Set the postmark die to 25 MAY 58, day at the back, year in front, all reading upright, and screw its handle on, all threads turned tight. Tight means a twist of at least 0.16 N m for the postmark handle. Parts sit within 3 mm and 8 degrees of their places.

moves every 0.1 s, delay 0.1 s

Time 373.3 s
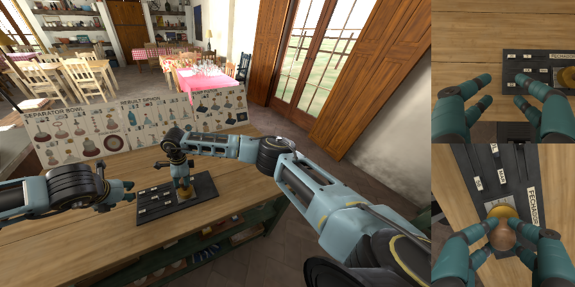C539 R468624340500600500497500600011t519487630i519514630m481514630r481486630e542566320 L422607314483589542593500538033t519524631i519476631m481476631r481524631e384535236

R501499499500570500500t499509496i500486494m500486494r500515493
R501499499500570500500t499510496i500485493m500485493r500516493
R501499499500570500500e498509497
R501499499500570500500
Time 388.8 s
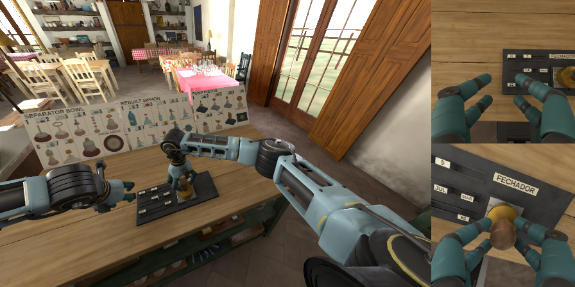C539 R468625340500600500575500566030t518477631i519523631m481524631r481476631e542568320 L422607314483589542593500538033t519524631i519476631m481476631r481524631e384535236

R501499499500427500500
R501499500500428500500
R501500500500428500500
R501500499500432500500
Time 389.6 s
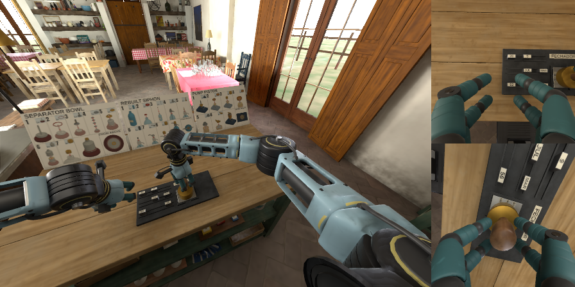C539 R468625340500600500437499578030t518477631i519523631m481524631r481476631e542566321 L422607314483589542593500538033t519524631i519476631m481476631r481524631e384535236

hold
hold
hold
Rt500505500i500495500m500494500r500505500
Rt500509500r500510500
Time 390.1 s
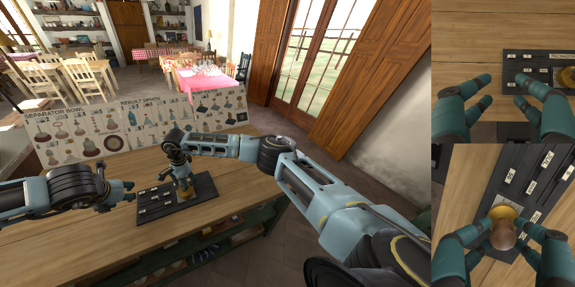C539 R468625340500600500425500567030t518477631i519523631m481524631r481476631e542566321 L422607314483589542593500538033t519524631i519476631m481476631r481524631e384535236

R501499499500501500500t500504500i500495500m500494500r500504500
Rt500504500i500495500m500494500r500504500
R501499500500504500500t501500500i500498500m500498500r500501500
R501500500500509500500t500505499i500493498m500493497r500507498
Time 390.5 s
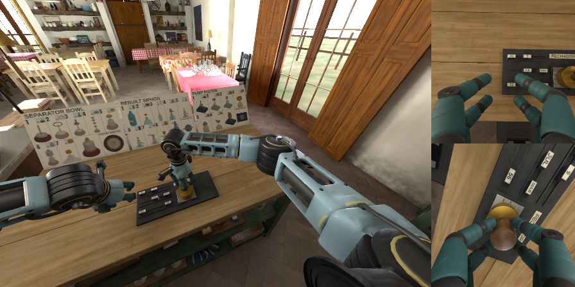C539 R468625340500600500426500567019t518483631i519518631m481517631r481483631e542566321 L422607314483589542593500538033t519524631i519476631m481476631r481524631e384535236

R501500499500523500500t500509497i500487495m500486494r500514495
R501500499500538500500t500512495i500482492m500482492r500519492
R501499499500553500500i500484493r500516493
R501499499500563501500
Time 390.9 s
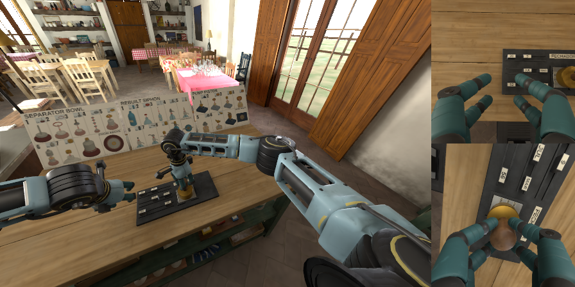C539 R468625340500600500441500581013t519486630i519514630m481514630r481486630e542566321 L422607314483589542593500538033t519524631i519476631m481476631r481524631e384535236

R501499499500569501500
R501499499500572501500
R501499499500573500500
R501499499500574500500
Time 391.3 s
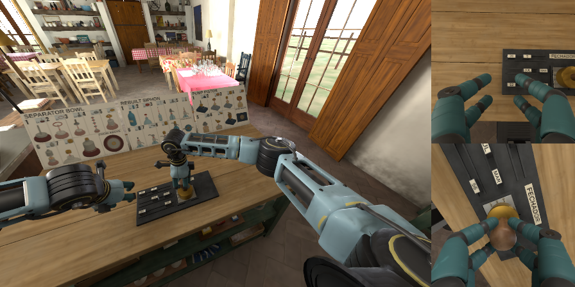C539 R468625340499600500508500600012t519486630i519514630m481513630r481487630e542567320 L422607314483589542593500538033t519524631i519476631m481476631r481524631e383535236

R501499499500574500500
R501499499500573500500
R501499499500573500500e498510497
R501499500500573501500
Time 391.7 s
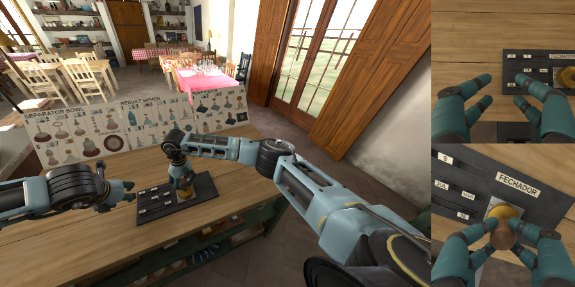C539 R468625340500600500578500562012t519486630i519514630m481513630r481487630e542569320 L422607314483589542593500538033t519524631i519476631m481476631r481524631e384535236

R501499500500574501500
R501499500500574500500
R501499500500573500500
R501499500500573500500
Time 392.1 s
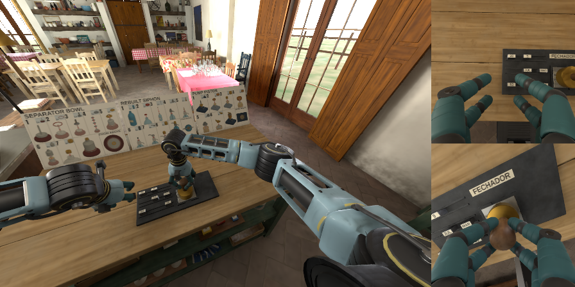C539 R468625340499600500599501487012t519486630i519514630m481513630r481487630e542572319 L422607314483589542593500538033t519524631i519476631m481476631r481524631e384535236

R501499500500573500500
R501499500500573500500
R501499500500568500500i501484493m501486494r501515493
R501499500500561500500
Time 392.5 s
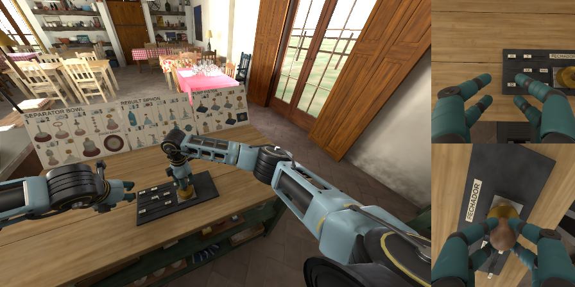C539 R468625340500600500559500419012t519486630i519514630m481513630r481487630e542574319 L422607314483589542593500538033t519524631i519476631m481476631r481524631e384535236

R501499499500552500500
R502499499500544500500
R502499499500539500500
R502499499500537501500i500485493m500485493
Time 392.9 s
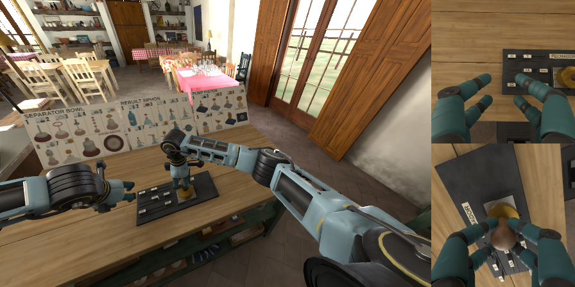C539 R468625340500600500501500400011t519487630i519514630m481513630r481488629e541576318 L423607314483589542593500538033t519524631i519476631m481476631r481524631e384535236

R502499499500537501500
R502499499500536500500
R501499499500494500500
hold
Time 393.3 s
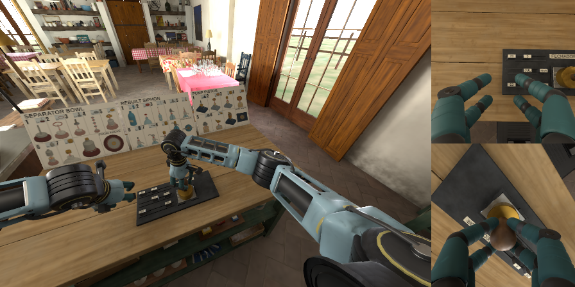C539 R468625340499600500462500407010t519487629i519513629m481513630r481488629e541577317 L423607314483589542593500538033t519524631i519476631m481476631r481524631e384535236

hold
hold
hold
R502499499500506500500
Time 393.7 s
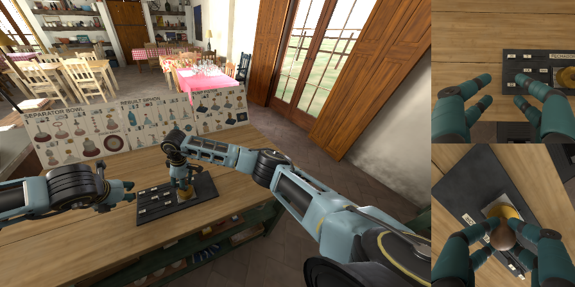C539 R468625340499600500476500403009t520489629i519514630m481511629r481487629e541577317 L422607314483589542593500538033t519524631i519476631m481476631r481524631e384535236

R502499499500512500500
R502499499500512500500
hold
hold
